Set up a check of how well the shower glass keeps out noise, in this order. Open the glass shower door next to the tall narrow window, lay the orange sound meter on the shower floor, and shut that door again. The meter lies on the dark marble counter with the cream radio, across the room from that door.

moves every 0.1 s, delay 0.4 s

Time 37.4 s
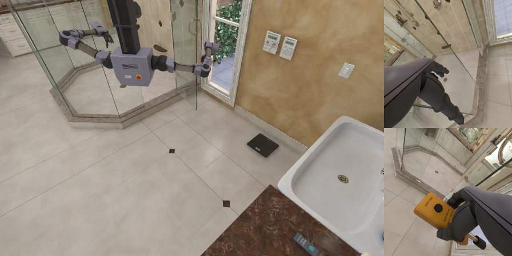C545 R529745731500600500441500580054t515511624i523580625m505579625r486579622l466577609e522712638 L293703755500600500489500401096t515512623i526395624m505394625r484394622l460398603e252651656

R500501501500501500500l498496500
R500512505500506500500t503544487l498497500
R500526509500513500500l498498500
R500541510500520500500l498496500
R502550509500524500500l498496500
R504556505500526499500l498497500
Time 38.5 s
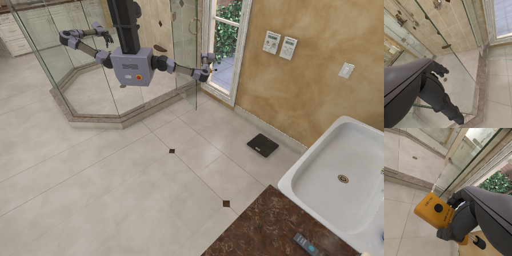C545 R530770736500600499479501598054t515511624i523580625m505579625r486579622l466577609e519722634 L293703755500600500489500401096t515512623i526395624m505394625r484394622l460398603e252651656

R501555466500527499500l498496500
R501554461500527500500l498496500
R500550458500526500500l498496500
R499548455500527500500l498496500
R498545454500526499500l498496500
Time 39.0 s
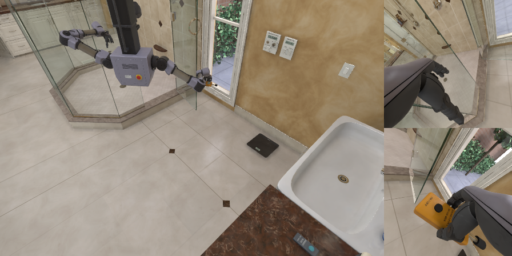C545 R532799727499600500525500597054t516511624i523580625m505579625r486579622l466577609e510739623 L293703755500600500489500401096t515512623i526395624m505394625r484394622l460398603e252651656

R497543452500525499500l498496500
R496542450500526500500l498496501
R495540449500526500500l497496501
R495539449500525500500l497496500
R494538449500525500500l497497500
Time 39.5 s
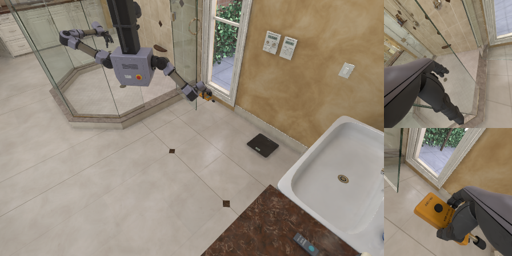C545 R532825704499600500568500573054t516511624i523580625m505579625r486579622l466577609e495753610 L293703755500600500489500401096t515512623i526395624m505394625r484394622l460398603e252651656

R493537448499525499500l497498500
R491536447499525499500l497496500
R491533451500523500500l497496500
R492530455500521500500l497496500
R493524463500518500500l497496500
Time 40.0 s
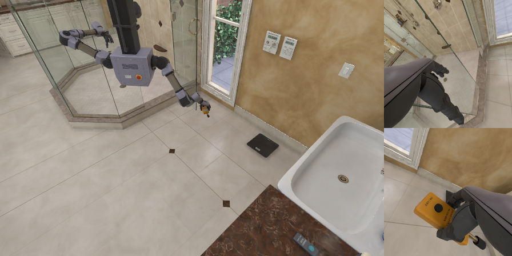C545 R529847677500600501594500534054t516511624i523580625m505579625r486579622l466577609e480761600 L293703755500600500489500401096t515512623i526395624m505394625r484394622l460398603e252651656

R494519471500514500500l497496500
R497511483500508500500l497496500
R499503494l497496500
Rl497496500
Rl497496500
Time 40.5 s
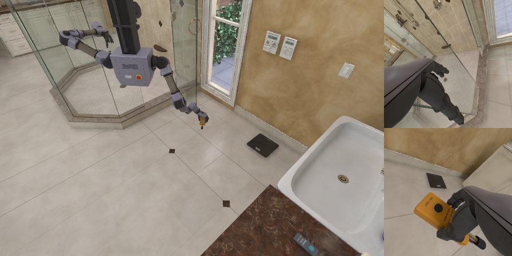C545 R523865650500600500600500491054t516511624i523580625m505579625r486579622l466577609e469765597 L293703755500600500489500401096t515512623i526395624m505394625r484394622l460398603e252651656

Rl497496500
Ri499477496l497496500 B502500505
Ri499477496l497496500 B506500515
Rl497496501 B510501527
Rl497496501 B514502538
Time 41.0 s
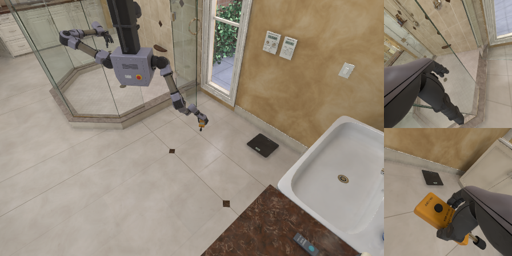C545 R522867647500600500599500487054t516511624i523580625m505579625r486579622l466577609e467766596 L293703755500600500489500401096t515512623i526395624m505394625r484394622l460398603e252651656

Ri499477495l497496500 B518502549
Ri499477495l496497500 B521502558
Ri499477495l496497500 B524503566
Rl497496500 B526503570
Rl497496500 B528504576
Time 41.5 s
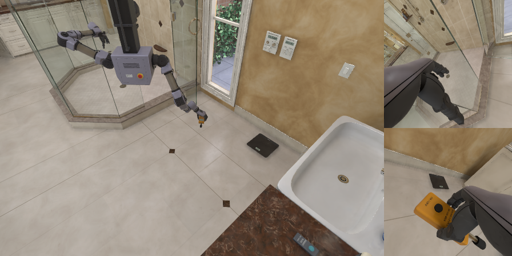C545 R521867661501600500600499494054t516511624i523580626m505579625r486579622l466577609e469766606 L284704752500600500496500400096t515512623i526395624m505394625r484394622l460398603e251652651

Rl496496500 B529504578
Rl497496500 B529504579
Rl496496500 B528504577
Rl496496500 B527504575
Rl496496500 B526503572
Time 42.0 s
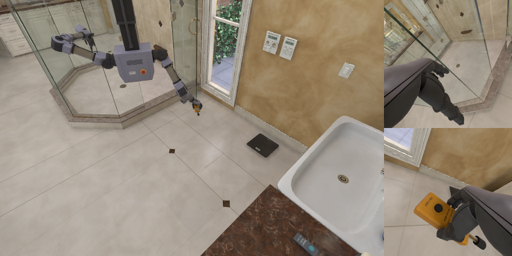C545 R508867708500600500598500519054t516511624i523580626m505579625r486579622l466577609e471766642 L256703738500600500520500402096t515512623i526395624m505394625r484394622l460398603e249652631

Rt502544487l496496500 B524502564
Rr501492498l496496500 B521502557
Rl496496500 B518502548
Rl496496501 B514502537
Rm500488498r501493499l496496501 B509501526
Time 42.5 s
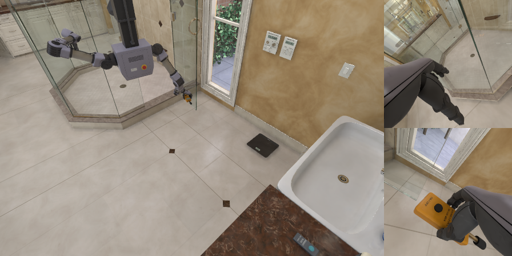C545 R477867760500600501588500548054t516511624i523580626m505579625r486579622l466577609e463766682 L228703711500600500549500413096t515512623i526395624m505394625r484394622l460398603e252652609

Rl496496500 B505500514
Rl496497500 B502499506
Ri499477495l496497500 B501495507
Ri499477495l496496500 B502488514
Ri499477495l496496500 B505480522
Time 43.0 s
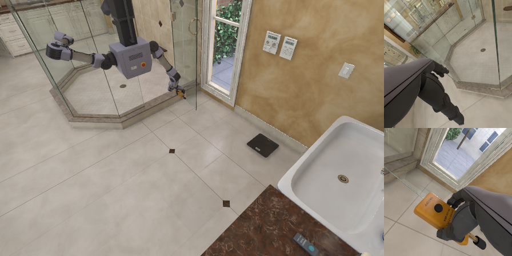C545 R456867780500600501580500560054t515511624i523580626m505579625r486578621l466577609e453766704 L217703695500600500562500421096t515512623i526395624m505394625r484394622l460398603e257652597

Ri499477495l496496500 B507473530
Ri499477495l496496500 B509467538
R500499501499500500500i499477495m500488497l496496500 B511462546
Ri499477495l496495500 B512456553
Ri499477495l496496500 B513452557
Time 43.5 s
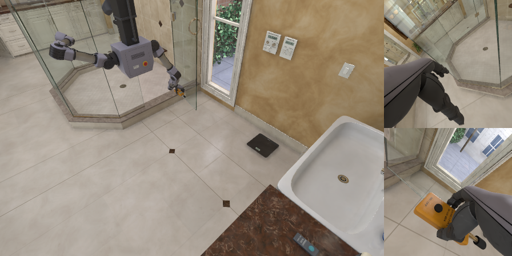C545 R455867789500600501577499564054t515511624i523580626m505579625r486579622l466577609e454766712 L220703692500600500566500425096t515512623i526395624m505394625r484394622l460398603e264652596

Ri499477495l496496500 B515446563
Ri499478495l496496500 B517441569
Ri499478495l496496501 B519438574
Rl496496501 B520436575
Ri499478496l496495500 B520434578
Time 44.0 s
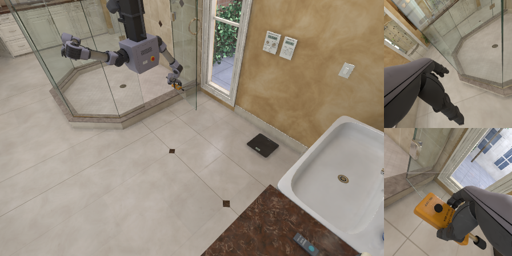C545 R444867822500600500563500577054t515511624i523580626m505579625r486579622l466577609e458766745 L231703684500600500579500438096t515512623i526395624m505394625r484394622l460398603e290652597

Ri499478496l495497500 B520432581
Ri499478496l495497500 B521430584
Ri499477495l495496500 B521431582
Ri499477495l495496500 B522430583
Ri499477495l495496500 B522431582
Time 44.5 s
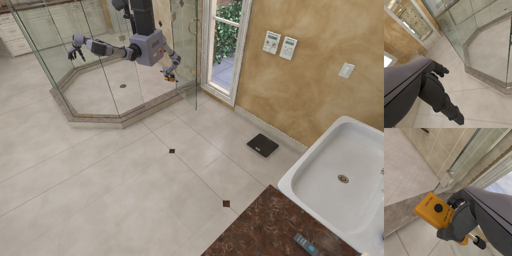C545 R416867868500600500539500592054t515511624i523580625m505579625r486579622l466577609e452766796 L251703676500600500593500463096t515512623i526395624m505394625r484394622l460398603e331652608

Ri499477495l495495500 B520434578
Ri499477495l495495500 B519435577
Ri499478495l495496500 B518438573
Rl495496500 B517442568
Rl495496500 B516447564
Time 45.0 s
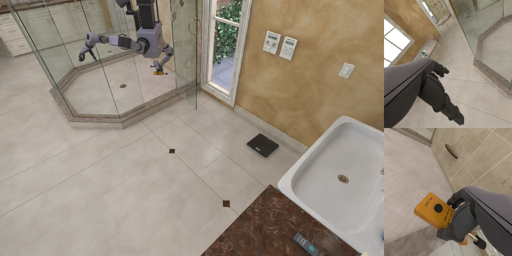C545 R372867908500600500509500600054t515511624i523580625m505579625r486579622l466577609e428766849 L274704674500600501600500493096t515512623i526395624m505394625r484394622l460398603e371652634

Ri499478496l495496501 B514451559
Ri499478496l495496501 B512455553
Rl495495500 B510461545
Rl495497500 B509466539
Ri499477495l495497500 B507473532
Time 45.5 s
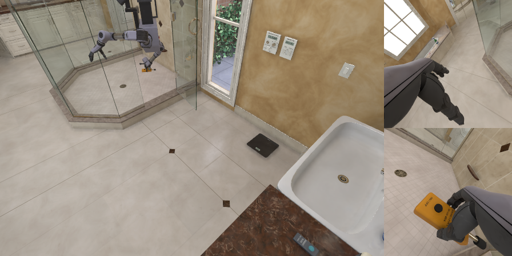C545 R327867929500600500483500598054t515511624i523580625m505579625r486579622l466577609e395766888 L293704677500600500598500519096t515512623i526395624m505394625r484394622l460398603e398652665

Ri499477495l495496500 B506479525
Ri499477495l495496500 B504486517
Rt503544486i499478495l495496500 B502493509
Rl495495500
Rl495495500
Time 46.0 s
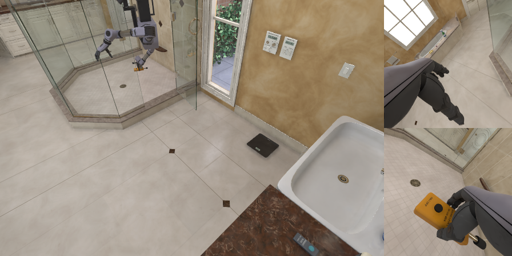C545 R299867936500600500468500595054t515511624i523580625m505579625r486579622l466578609e371766907 L303703682500600500594500533096t515512623i526395624m505394625r484394622l460398603e410652687

Ri499478496l495496500
Ri499478496l495496500
Ri499478496l495496500
Rt503544487i499478496l495496501
Ri499477496l495496501
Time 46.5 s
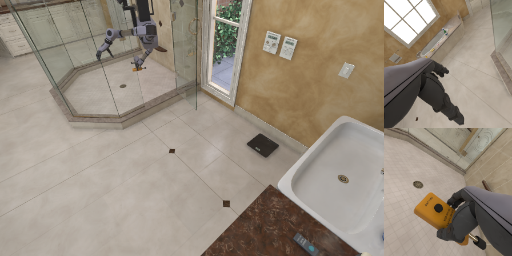C545 R295867936500600500466500594054t515511624i523579625m505579625r486578622l466577609e365766910 L305703682500600500593500536096t515512623i526395624m505394625r484394622l460398603e411651692

Ri499477496l495495500
Ri499477495l494496500
Ri499477495l494497500
R500500500i499477495l494496500 L500501500
R500503500i499478495l494496500e500503500 L500503500e500503500
R500506500i499478495l494496500e500507500 L500507500e500506501
R500510500i499478496l494496500e501510501 L500510500e500510501
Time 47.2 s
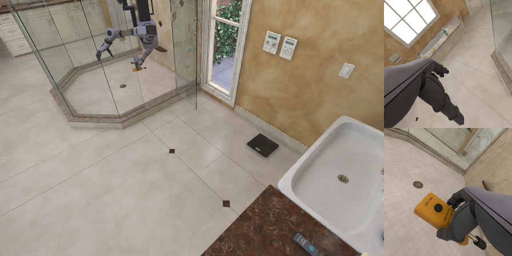C545 R295867936500600500466500594054t516511624i523580626m505579625r486578622l466577609e365766910 L305703682500600500593500536096t515512623i526395624m505394625r484394622l460398603e411651692

R500512501i499478496l494496500e501513501 L500513500e500513501
R500516500i499478496l494496500e500516501 L500516500e500516500
R500518500i499477495l494496500e500519500 L500519500e500519500
R500522500i499477495l494496501e499521499 L500522500e500524498
R500524500i499477496l494496501e498522497 L500525500e500528496
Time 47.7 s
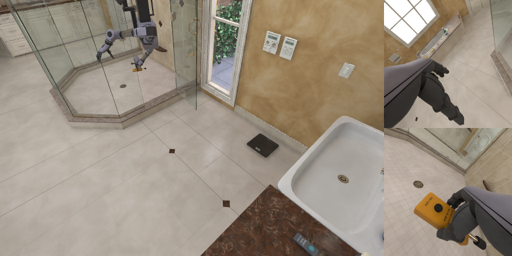C545 R295870936500600500466500594054t516511624i523580625m505579625r486578622l466577609e365769910 L305706682500600500593500536096t515512623i526395624m505394625r484394622l460398603e411654692

R500524500i499478496l494496500e498522497 L500525500e500528496
R499521500i499478496l494496500e499521500 L500522500e500522499
R499520501i499477495l494496500e500521501 L500521501e500521500
R500520501i499477495l494496500e500520501 L500520500e500520501
R500520500i499477495l494495500e501521500 L500520500e500521500
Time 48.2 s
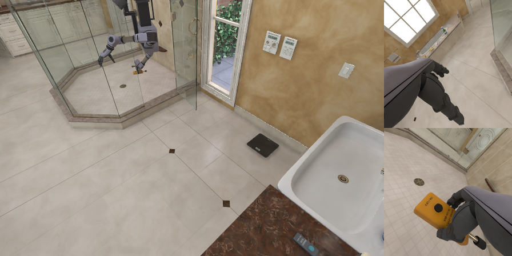C545 R295881936500600500466500594054t516511624i523580626m505579625r486578622l466577609e365779909 L305717682500600500593500536096t515512623i526395624m505394625r484394622l460398603e411666691

R500520499i499478496l494496500e500520500 L500520500e500520500
R500519500i499478496l494496500e501519501 L500519500e500519500
R500520501i499478496l494496500e500520500 L500521500e500521500
R500520501i499478495l494496500e500520501 L500521500e500520500
R500518500t502544487i499477495l494496500e501520501 L500519500e500518501
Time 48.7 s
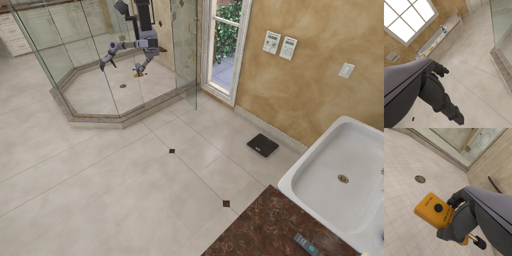C545 R295893936500600500466500594054t516511624i523580626m505579625r486578622l466577609e364791909 L305729682500600500593500536096t515512623i526395624m505394625r484394622l460398603e411678690

R500520500i499477495l494496501e500520500 L500520500e500521500
R500520500i499478496l494495501e500521500 L500521500e500522499
R499520500i499478496l494495500e500521500 L500521501e500521500
R500519500i499478496l493496500e501520501 L500519500e500518501
R500520500i499478496l493496500e501520501 L500520500e500519501
